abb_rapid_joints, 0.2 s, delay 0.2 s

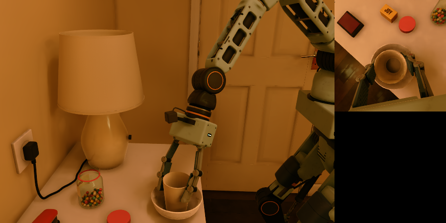R joints -21 47 13 94 8 15 -32, 567 376 872, 28 37 -88, 80 -60 -1, 66. Torso joints 366. Camera 566 958 1296, 3 -93 -35, -100 -4 1
MoveAbsJ [-21.1,46.9,13.2,94.1,7.9,14.6,-32.0], vmax, fine, tool0;
g_MoveTo 65.7;
Set_torso [366.3];

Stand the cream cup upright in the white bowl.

MoveAbsJ [-21.1,47.0,13.2,94.1,7.9,14.5,-32.0], vmax, fine, tool0;
g_MoveTo 90.2;
